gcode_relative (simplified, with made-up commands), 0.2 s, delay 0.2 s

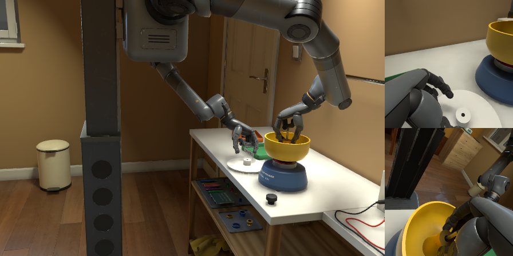R 497 -63 922, 0 0 -100, -74 68 0, 23, tips 16 26 123, 25 67 125, 6 64 124, -13 41 58. L 432 133 820, -7 -54 -84, -100 1 8, 34, tips 17 -12 124, 27 -80 125, 6 -44 75, -13 -40 66. Base. Camera -82 -1092 1248, 22 94 -25, 97 -22 3

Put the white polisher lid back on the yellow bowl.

T1 G91 G1 X0.6 Y-0.6 Z0.0 A-0.3 B0.1 C-23.8 S8.3
